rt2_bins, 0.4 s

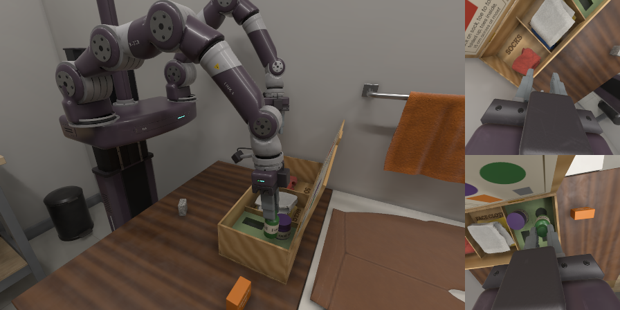R 583 -100 181, 13 0 -99, 3 -100 0, 21. L 461 239 274, 13 -17 -98, -82 -57 -1, 37. Base. Camera 723 -531 532, -46 79 -41, 87 50 -1

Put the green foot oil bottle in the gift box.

0 136 131 103 128 128 128 211 128 128 128 128 128 128 155 128 128 128
